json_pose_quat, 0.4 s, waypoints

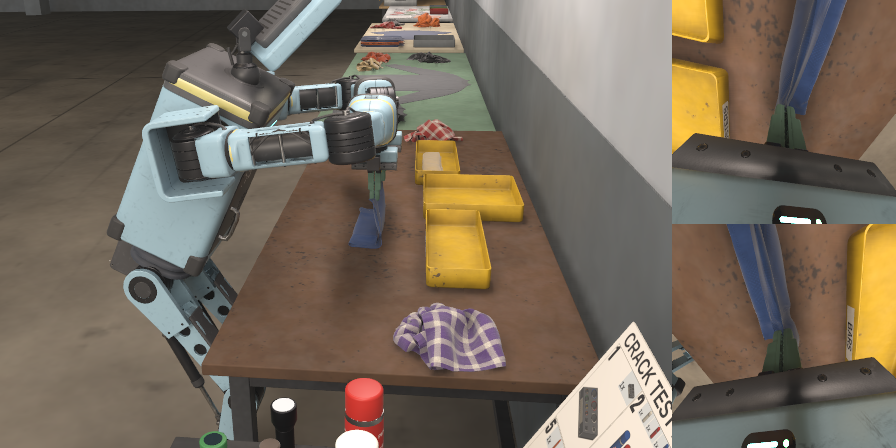R 419 22 120, 1 1 -100, 100 -1 1, 2. L 424 179 121, 1 -1 -100, -100 1 -1, 2. Base. Camera 537 -1640 701, -12 92 -37, 99 12 -1
{"right": {"position": [0.419, 0.022, 0.120], "rotation": [0.000, -0.709, -0.705, -0.004], "gripper": 0.002}, "left": {"position": [0.424, 0.179, 0.121], "rotation": [0.001, -0.704, 0.710, -0.006], "gripper": 0.002}, "base": [0.000, 0.000, 0.000]}

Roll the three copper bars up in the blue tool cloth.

{"right": {"position": [0.377, 0.022, 0.108], "rotation": [0.001, -0.709, -0.705, -0.004], "gripper": 0.000}, "left": {"position": [0.384, 0.179, 0.108], "rotation": [-0.001, -0.704, 0.711, -0.006], "gripper": 0.000}}
